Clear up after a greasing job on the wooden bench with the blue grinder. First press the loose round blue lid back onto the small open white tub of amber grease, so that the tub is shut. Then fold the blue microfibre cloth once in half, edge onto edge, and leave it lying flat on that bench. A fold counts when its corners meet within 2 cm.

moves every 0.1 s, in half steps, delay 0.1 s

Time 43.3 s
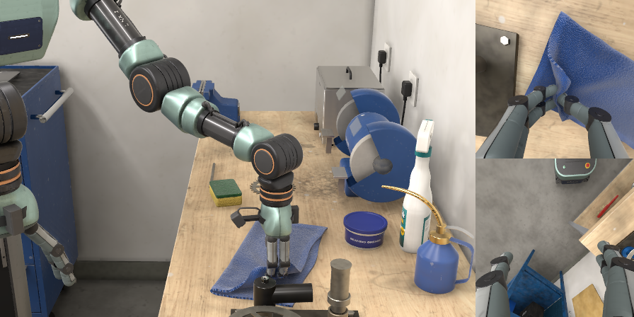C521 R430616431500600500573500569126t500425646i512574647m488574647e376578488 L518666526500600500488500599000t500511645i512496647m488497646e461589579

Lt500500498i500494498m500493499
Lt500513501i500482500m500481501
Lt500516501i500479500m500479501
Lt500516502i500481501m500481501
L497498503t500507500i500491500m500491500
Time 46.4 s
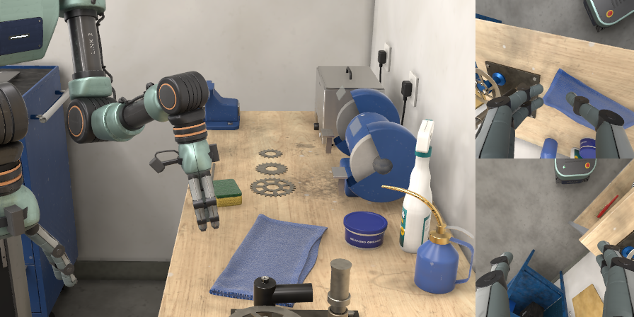C521 R430616431500600500573500569126t500425646i512574647m488574647e376578488 L487638527518597481490521597034t500526645i512475646m488475646e424611591

hold
hold
hold
hold
hold
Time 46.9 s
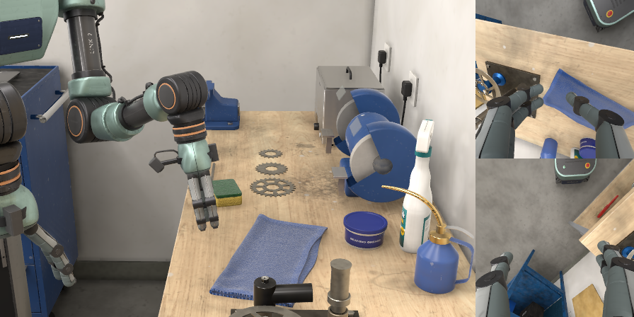C521 R429616431500600500573500569126t500425646i512574647m488574647e376578488 L487638527518597481490521597034t500526645i512475646m488475646e424611591

hold
hold
hold
hold
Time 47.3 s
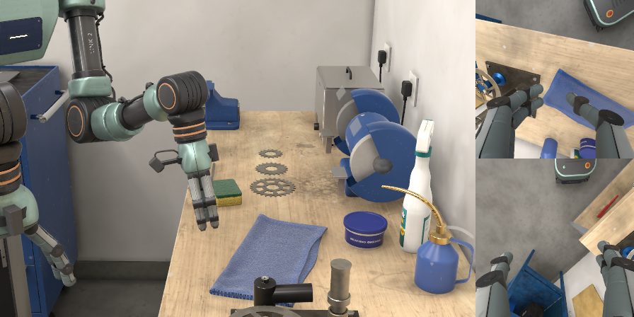C521 R429616431500600500573500569126t500425646i512574647m488574647e376578488 L487638527518597481490521597034t500526645i512475646m488475646e424611591

hold
hold
hold
hold
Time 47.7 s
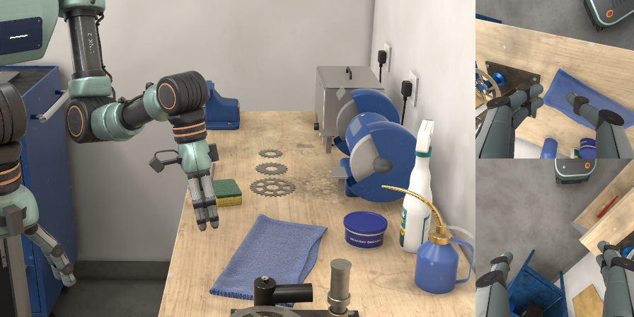C521 R429616431500600500573500569126t500425646i512574647m488574647e376578488 L487638527518597481490521597034t500526645i512475646m488475646e424611591

done
